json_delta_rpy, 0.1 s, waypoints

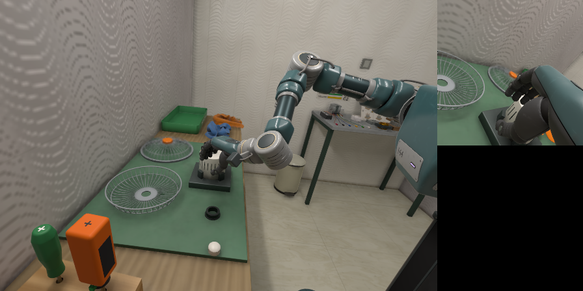R 593 103 150, 48 -13 -87, 78 -38 49, 41, tips 15 19 124, 21 75 126, 4 75 125, -12 76 122, -27 78 109. Base. Camera 380 607 464, 32 -85 -42, -92 -38 8

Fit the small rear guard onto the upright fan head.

{"arm": {"position": {"x": 32.5, "y": 66.5, "z": -37.8}, "rotation": {"roll": -11.1, "pitch": -5.0, "yaw": 19.3}, "thumb": {"thumb_x": 0.1, "thumb_y": -0.6, "thumb_z": 0.1}, "index": {"index_x": -0.1, "index_y": 0.0, "index_z": 0.3}, "middle": {"middle_x": 0.0, "middle_y": -0.5, "middle_z": 0.3}, "ring": {"ring_x": 0.0, "ring_y": -0.2, "ring_z": 0.0}, "little": {"little_x": 0.0, "little_y": -0.2, "little_z": 0.0}}}
